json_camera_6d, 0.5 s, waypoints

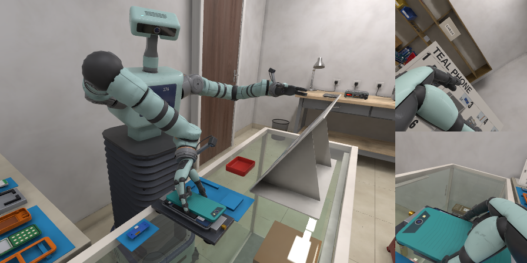R -6 181 551, 41 91 -11, -56 16 -81, 48, tips 13 -2 105, 13 80 105, 6 36 62. L 359 -165 819, -35 14 -93, -91 -30 29, 81, tips 13 10 103, 18 -89 104, 3 -89 105. Base. Camera 393, 2 -94 -34
{"right": {"position": [-0.006, 0.181, 0.551], "rotation": [0.721, -0.393, -0.570, -0.559, 0.156, -0.814], "gripper": 0.048, "thumb": [0.013, -0.002, 0.105], "index": [0.013, 0.080, 0.105], "middle": [0.006, 0.036, 0.062]}, "left": {"position": [0.359, -0.165, 0.819], "rotation": [0.233, -0.944, -0.234, -0.908, -0.297, 0.295], "gripper": 0.081, "thumb": [0.013, 0.010, 0.103], "index": [0.018, -0.089, 0.104], "middle": [0.003, -0.089, 0.105]}, "base": [0.000, 0.000, 0.000]}

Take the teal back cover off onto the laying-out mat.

{"right": {"position": [-0.006, 0.180, 0.551], "rotation": [0.721, -0.393, -0.571, -0.559, 0.156, -0.814], "gripper": 0.030, "thumb": [0.013, 0.010, 0.106], "index": [0.013, 0.067, 0.107], "middle": [0.006, 0.036, 0.055]}, "left": {"position": [0.360, -0.165, 0.819], "rotation": [0.233, -0.944, -0.234, -0.908, -0.297, 0.294], "gripper": 0.081, "thumb": [0.013, 0.010, 0.103], "index": [0.018, -0.089, 0.104], "middle": [0.003, -0.089, 0.105]}, "base": [0.000, 0.000, 0.000]}
